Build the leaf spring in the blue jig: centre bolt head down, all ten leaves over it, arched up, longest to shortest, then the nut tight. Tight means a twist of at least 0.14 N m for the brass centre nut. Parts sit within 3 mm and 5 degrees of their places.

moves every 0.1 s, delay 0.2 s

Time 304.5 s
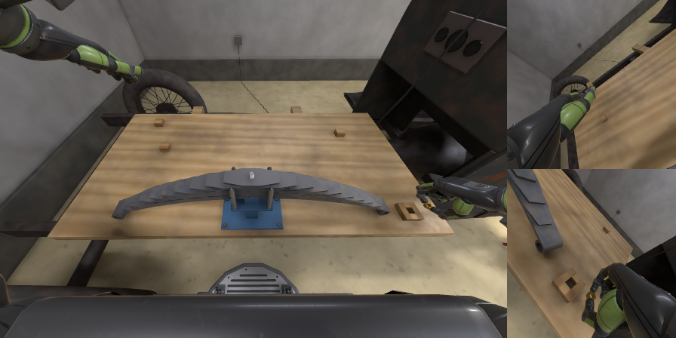C552 R626611300500600500467500595005t518532606i519560608m506544564r490542557l478541552e629564205 L433546326500600501501501400000t555412586i517397625m503402625r484392619l460393597e376534264 E500552

Lt481524495m501506482l509520466
Lt491510496i500504499m500501493l503502487
Lt498504497i500503499m500500495r500500494l501500495
R500496501 Lt497502497i500505498m500500496l500500496
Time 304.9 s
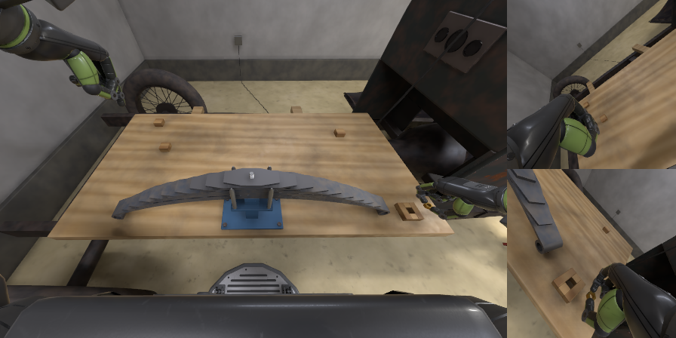C552 R626611300500600500467500595005t518532606i519560608m506544564r490542557l478541552e629564205 L433546326500600501501501400000t524454583i517447626m506456578r490460571l477462564e376534264 E500552

R499489501
R495481502500498500500 Li500503499
R488474504500495500500 Li500501500
R477471508500490500500
